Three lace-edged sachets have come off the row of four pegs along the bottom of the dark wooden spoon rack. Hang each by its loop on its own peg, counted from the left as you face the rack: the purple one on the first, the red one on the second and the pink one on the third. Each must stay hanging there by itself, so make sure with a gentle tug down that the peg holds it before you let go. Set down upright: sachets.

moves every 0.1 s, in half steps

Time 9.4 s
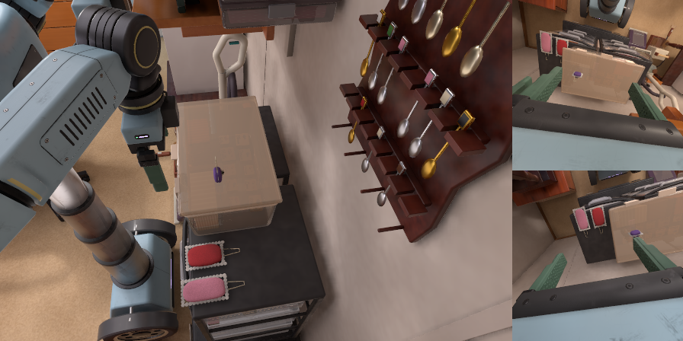C552 R459603334501600500483500599110e428562267 L433587382501600500483500599110e415543454

R500500500500500500462
R516512506502502491500
R541528515505504480500
R557554523507508468500
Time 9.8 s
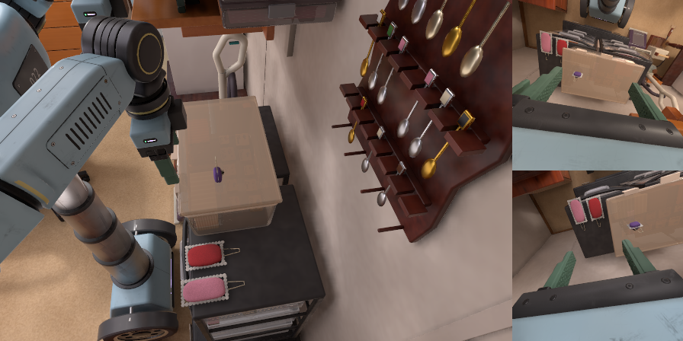C552 R465607336511599503485499599072e429563267 L433587382501600500483500599110e415543454

R564578528508514457500
R552598527511518452500
R526608523514520455500e508538490
R497612521515520461500
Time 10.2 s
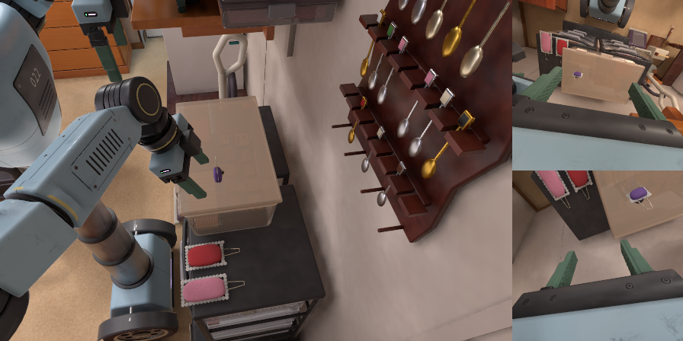C552 R474628342543590506498494600072e432570266 L433587382501600500483500599110e415543454

R473610523515518468500
R462600540509508469500
R462586563500494467500
R468564582492484465500
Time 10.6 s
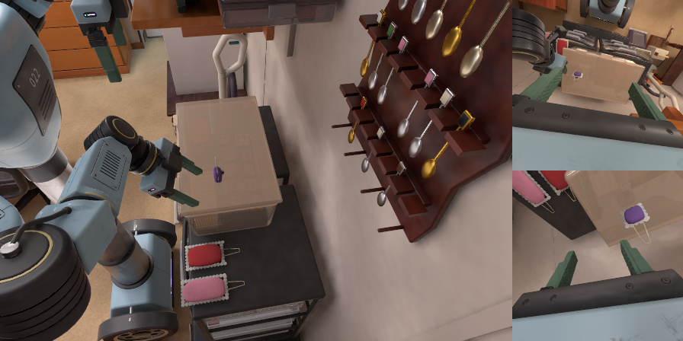C552 R466649352563577509498491600072e441581274 L433587382501600500483500599110e415543454

R475540592489478462500
R481522583489478464500
R484514560493484471500e533524601
R490508533496490483500e517512560
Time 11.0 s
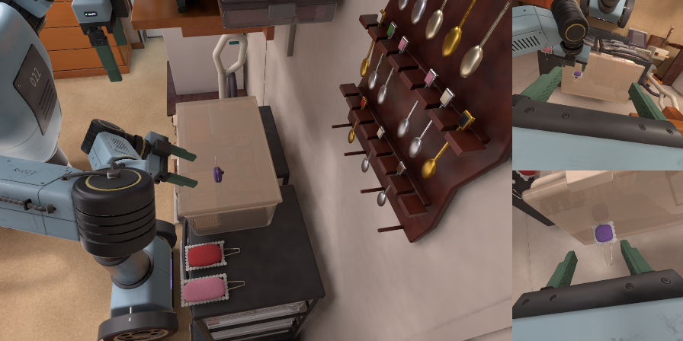C552 R462654368578561513484500599072e454588300 L433587382501600500483500599110e415543454

R497504513
R500500502
hold
R500500500
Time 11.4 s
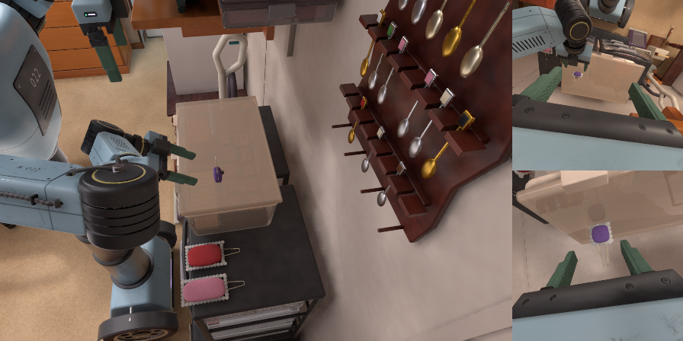C552 R462654369579560514483500598072e454589303 L433587382501600500483500599110e415543454

R510506506
R524516513
R532522515502500500500
R534524514
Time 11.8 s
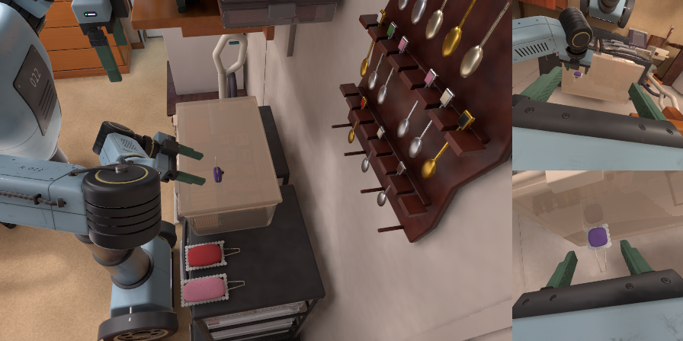C552 R467657371579560514483500599072e454590304 L433587382501600500483500599110e415543454

R533526510
R533526508
R530524505
R528522504
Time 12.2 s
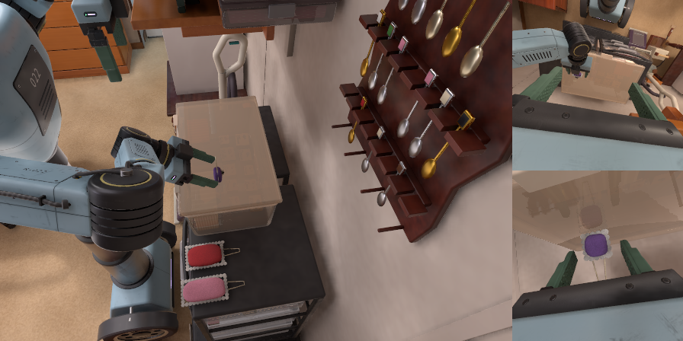C552 R474663373579560514483500598072e455593304 L433587382501600500483500599110e415543454

R519514502
R509506502
hold
R498498500500500500470
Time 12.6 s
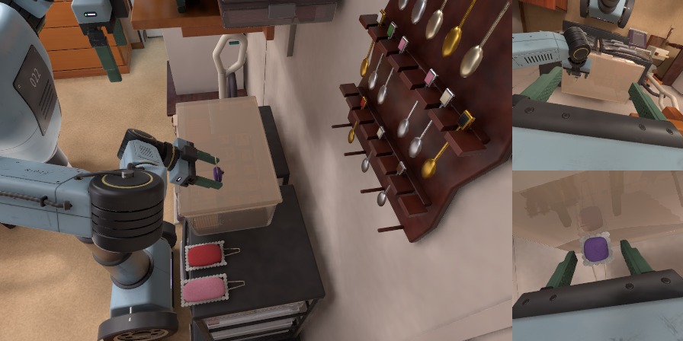C552 R476664373579560514483500598072e455594304 L433587382501600500483500599110e415543454

hold
hold
hold
hold
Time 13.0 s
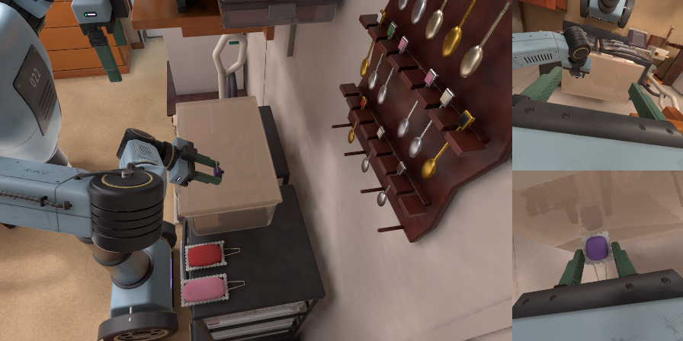C552 R476664373579560514483500598045e455594304 L433587382501600500483500599110e415543454

hold
R504498501
R522482513502494500500
R541462523506486501500
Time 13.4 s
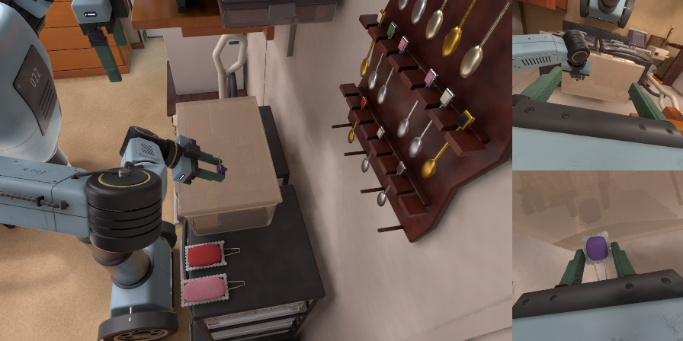C552 R479661375578560517480498598043e454592303 L433587382501600500483500599110e415543454

R557442515510482500500
R568428500512480499500
R571422487512480499500
R569424479512482499500
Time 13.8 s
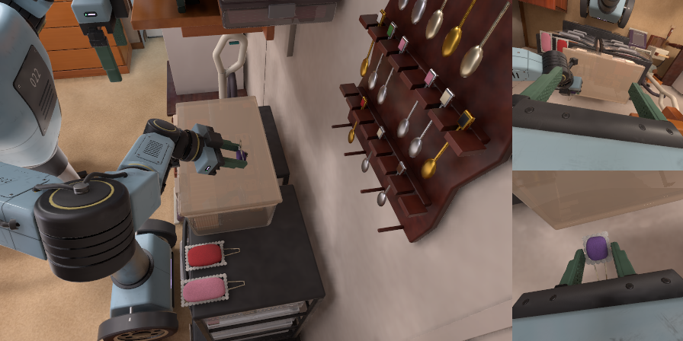C552 R494646374575557533466491594043e450582291 L433587382501600500483500599110e415543454

R570426473510484500500e465474430
R571426470508486500500e467480442
R570426467508490500500e472470461
R569428463506494499500e476460477
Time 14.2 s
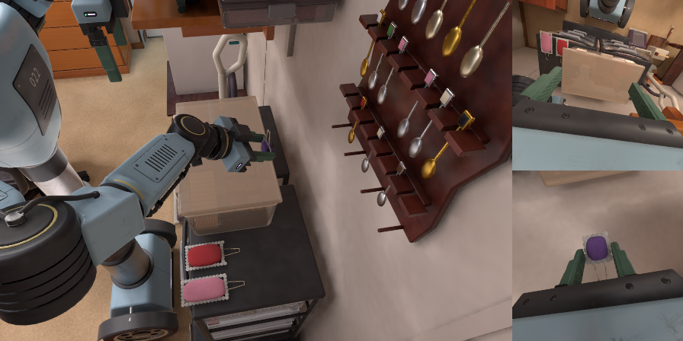C552 R509629367572555543457485589043e443576279 L433587382501600500483500599110e415543454

R571432460502500500500e480462486
R572432458498504500500e487468497
R572438458492512502500
R571448460486522501500
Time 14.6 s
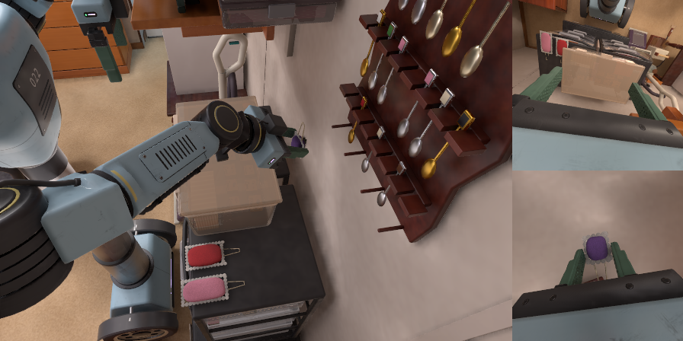C552 R524615358574556537463488592043e440568278 L433587382501600500483500599110e415543454

R557464470480528503500
R537480481481528505500e515480546
R522490489485524506500e515494537
R513498493489516505500e513502528
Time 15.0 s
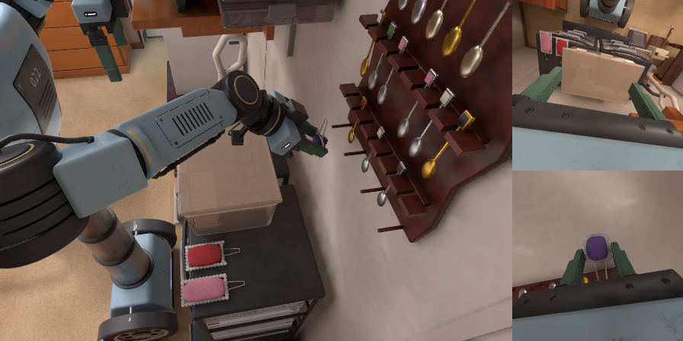C552 R532611354576563516481498598043e443563287 L433587382501600500483500599110e415543454

R505500497494508501500
R501500498498504500500
hold
hold
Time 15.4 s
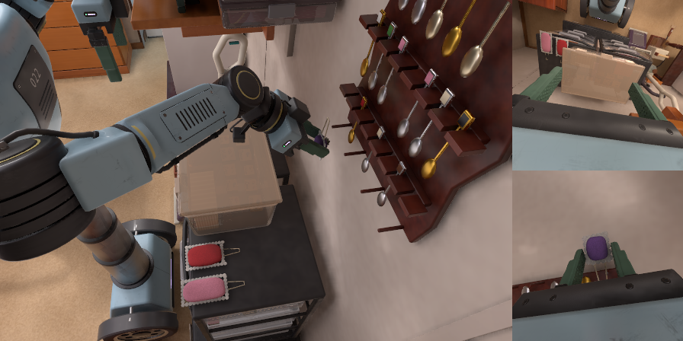C552 R532611354576563513483500599043e444563289 L433587382501600500483500599110e415543454

R514496499
R531494499
R537494501
R536496504
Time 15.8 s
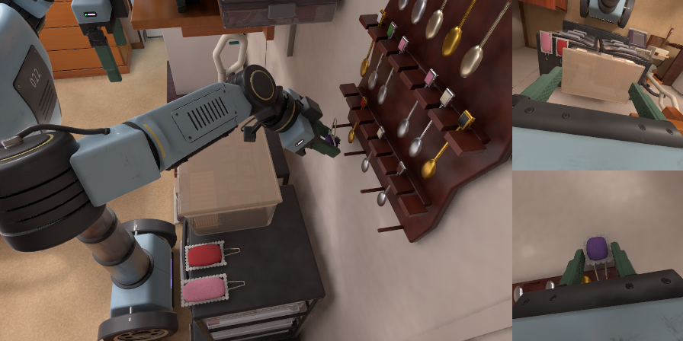C552 R538610354576564513483500599044e445564292 L433587382501600500483500599110e415543454

R536496504
R534500506
R528508504
R517516504
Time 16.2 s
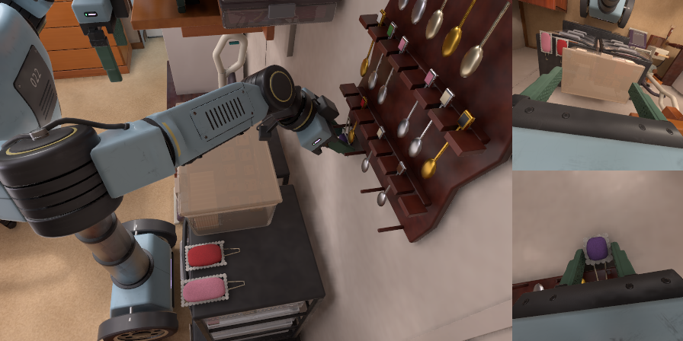C552 R545611355576564513483500599043e448566297 L433587382501600500483500599110e415543454

R508522500
R504522499
R500516500
hold
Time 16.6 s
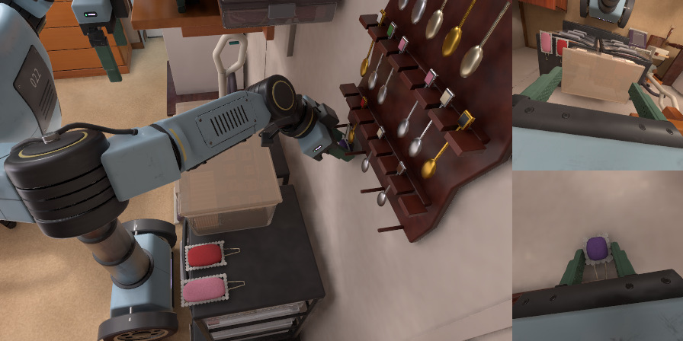C552 R545615355576563513483500599043e449568298 L433587382501600500483500599110e415543454

hold
hold
R500502500
R502506500
R500508500
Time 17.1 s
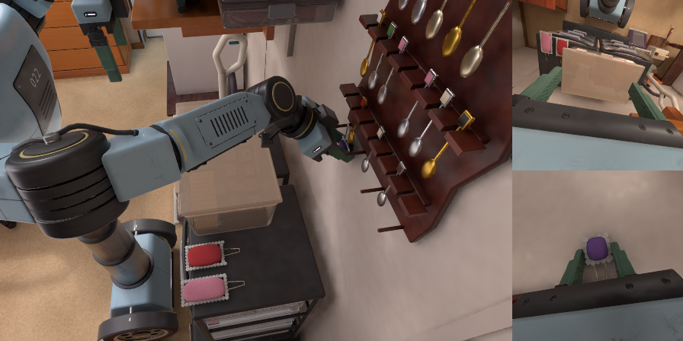C552 R546616355576563513483500599043e449569298 L433587382501600500483500599110e415543454

R500508500
R500510500
R500510500
R500508500
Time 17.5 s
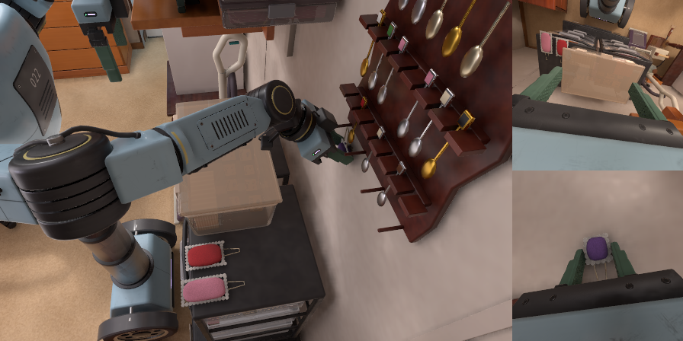C552 R545618355576563513483500599043e449570298 L433587382501600500483500599110e415543454

R500508500
R500510500
R500510500
R500510500
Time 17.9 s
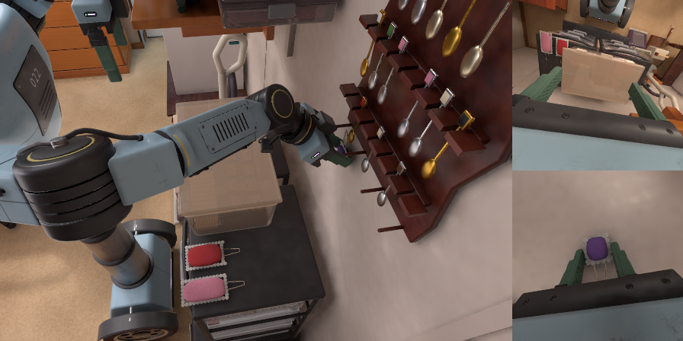C552 R546620355576563513483500599043e450570298 L433587382501600500483500599110e415543454

R500508500
R500508500
R500506500
R500504500
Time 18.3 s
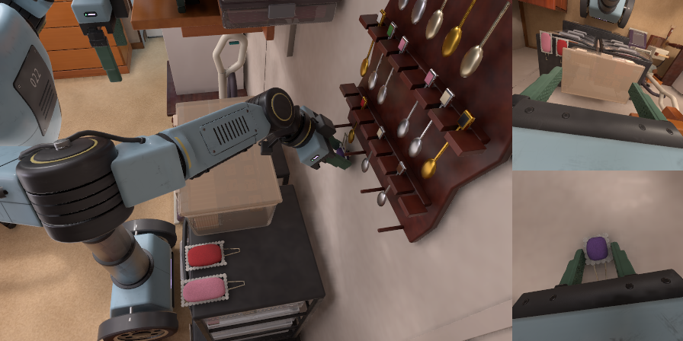C552 R546621355576563513483500599043e450571298 L433587382501600500483500599110e415543454

hold
hold
hold
R476500495
R455498492
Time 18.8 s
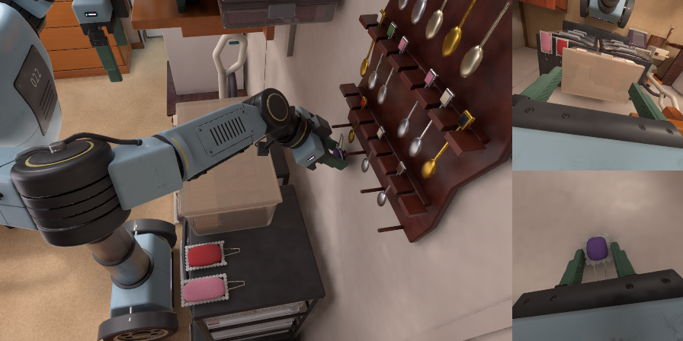C552 R542622355576563513483500599043e449571296 L433587382501600500483500599110e415543454

R449490492
R454482497499500504500
R466470504498500509500e486468493
R478460510498498509500
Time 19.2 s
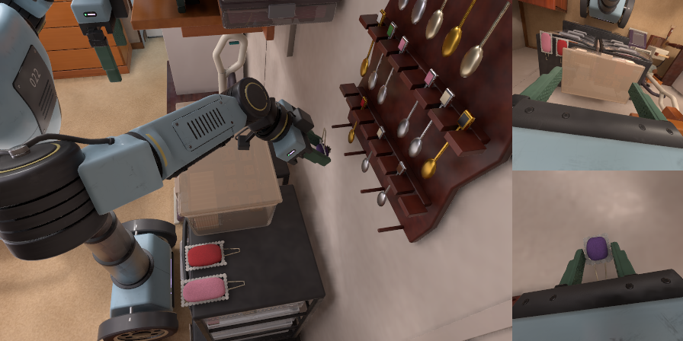C552 R534616354574566513483500599043e446566291 L433587382501600500483500599110e415543454

R484458510498498509500
R485462508498500509500
R493476504
R499492502
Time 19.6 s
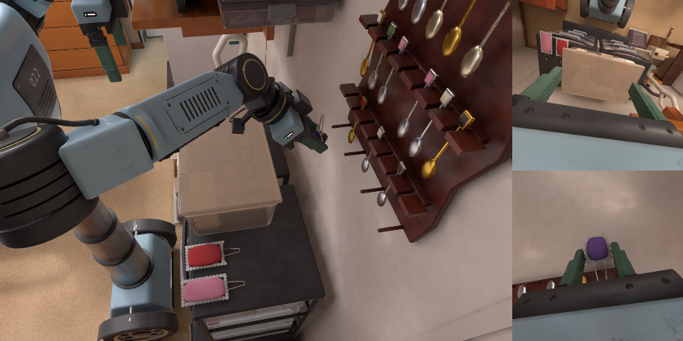C552 R531610356571569512483500598043e444561292 L433587382501600500483500599110e415543454

hold
hold
R515500503
R528500506
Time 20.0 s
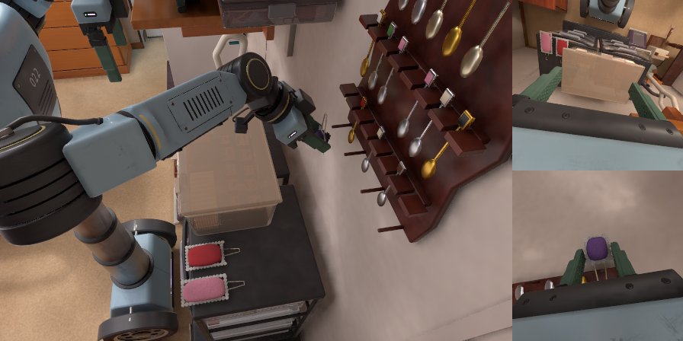C552 R533610356571569512483500598043e445562293 L433587382501600500483500599110e415543454

R533502508
R532502507
R530500505
R528502504
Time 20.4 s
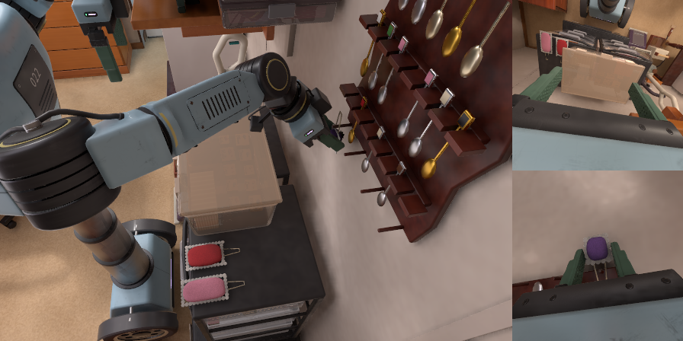C552 R540610358571569512483500598043e448564298 L433587382501600500483500599110e415543454

R522508505
R515516504
R508522500
R502522500
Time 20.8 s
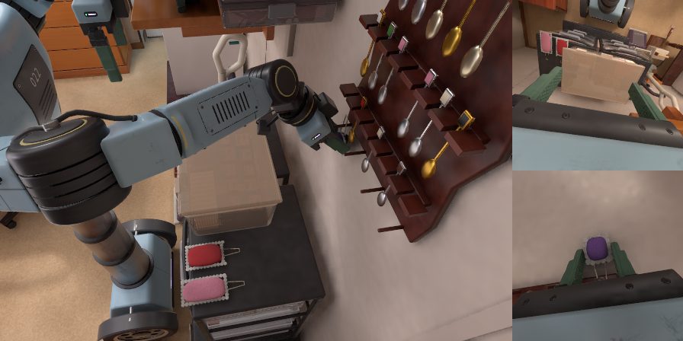C552 R543614358571569512483500598043e449567300 L433587382501600500483500599110e415543454

R500514500
R500504500
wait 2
R500502500
R500506500
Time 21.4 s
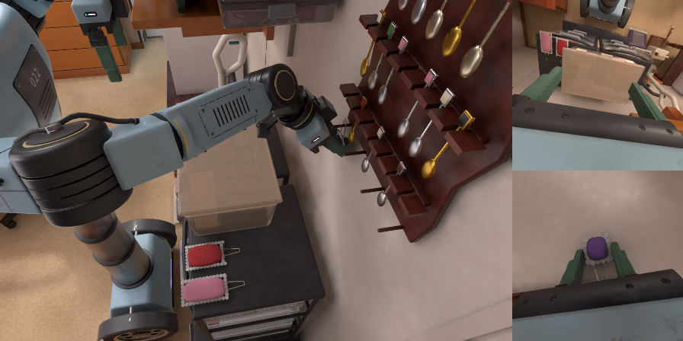C552 R543615358571569512483500598043e450568300 L433587382501600500483500599110e415543454

R500508500
R500510500
R498510500
R499510502
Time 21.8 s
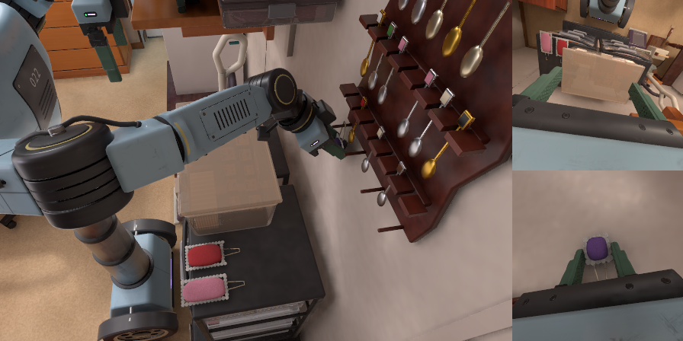C552 R543617358571569512483500598043e450568300 L433587382501600500483500599110e415543454

R500500500
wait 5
R500502502
R500504502
hold
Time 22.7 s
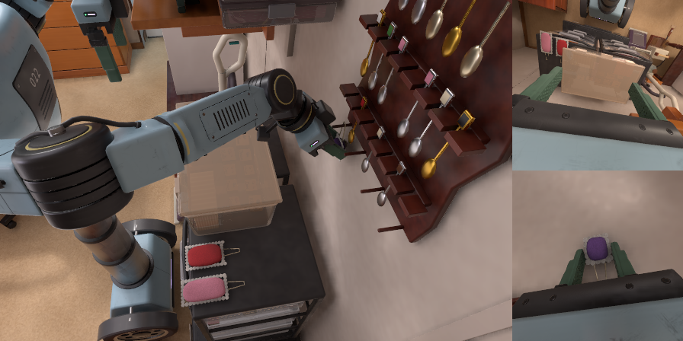C552 R543617358571569512483500598043e450568300 L433587382501600500483500599110e415543454

hold
R500504502500500500521
hold
hold
hold
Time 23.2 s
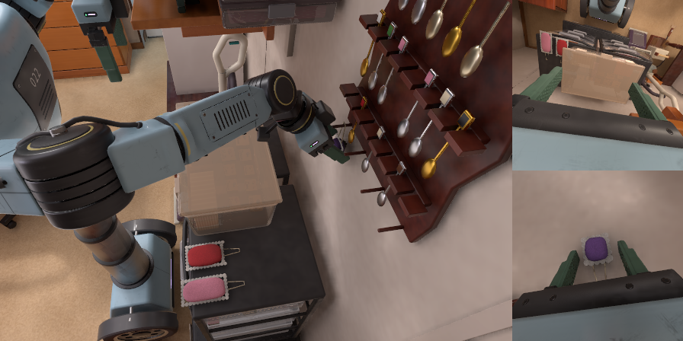C552 R543618358571569513483500598064e450569300 L433587382501600500483500599110e415543454

hold
hold
hold
R470510495505500503500
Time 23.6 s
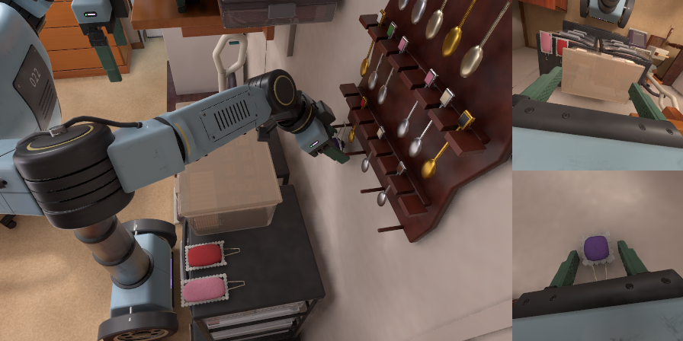C552 R542618358571569513483500598064e450569300 L433587382501600500483500599110e415543454

R440526492514502505500
R442562489534506512500
R459598491555510522500
R486620493564516528500
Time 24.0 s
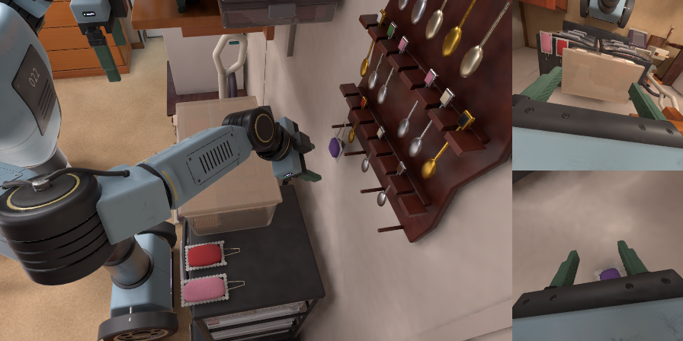C552 R532633356564571530490469595064e447575288 L432587382501600500483500599110e415543454

R506624492567520531519
R513618487568522533500
R511608479567524531500
R507598469567528531500
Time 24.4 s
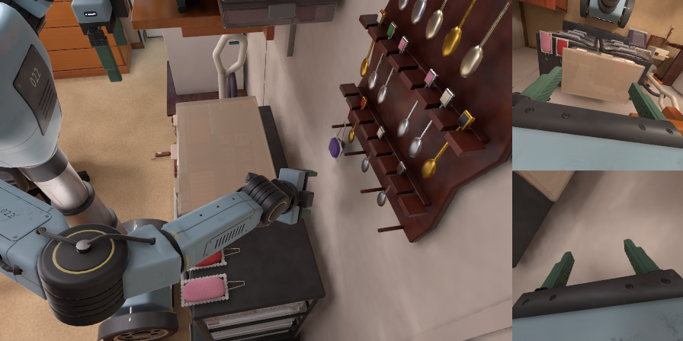C552 R534658353555564554517428567083e447596282 L433587382501600500483500599110e415543454

R501588461567530529500
R491578455567532529500
R480570451566534527500
R465562449566536527500
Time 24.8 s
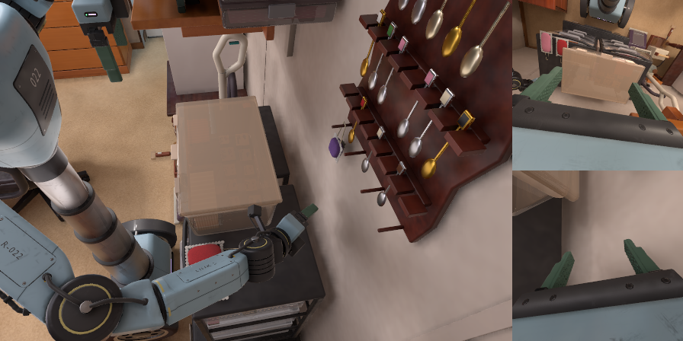C552 R531675343558545568546413518083e437623276 L433587382501600500483500599110e415543454

R454556445564538528500
R440550449563540530500
R427548452561542531500
R412544458559546531500
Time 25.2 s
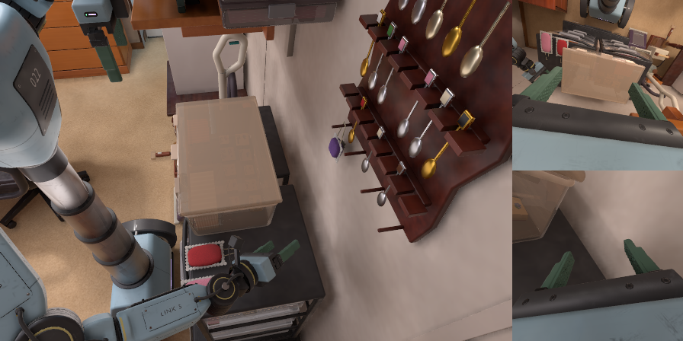C552 R518686331571528565562430463083e418641269 L433587382501600500483500599110e415543454

R398542463556548534500
R390540469552550535500
R383538477545552534500
R379534486540552536500
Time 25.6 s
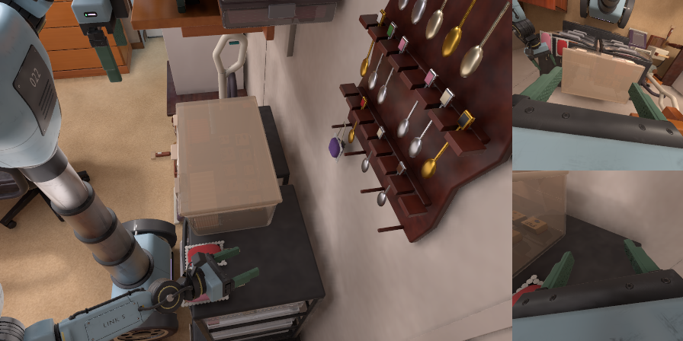C552 R493695323585529545552467421083e388653266 L433587382501600500483500599110e415543454

R375530493536552537500e347542541
R371526504528550539500
R372522516519546543500
R384516530511538545500e412508546
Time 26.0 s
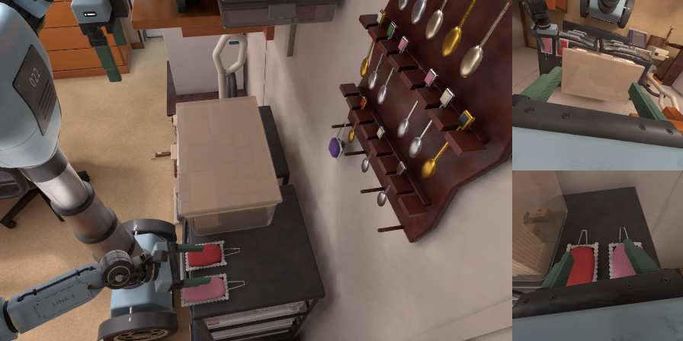C552 R466701324584550520526495404083e358659274 L433587382501600500483500599110e415543454

R398512539505528544500e444508540
R425506539499516537500e476510528
R450500533496506528500e498510517
R477498522497502515500e504508509
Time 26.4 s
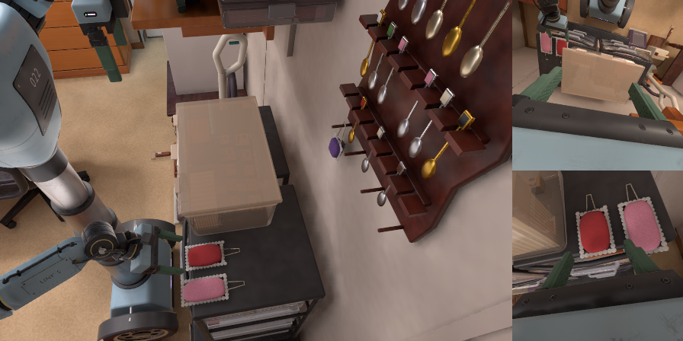C552 R451703331571569512516500401083e351660280 L433587382501600500483500599110e415543454

Re505504505
hold
hold
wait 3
R502498501
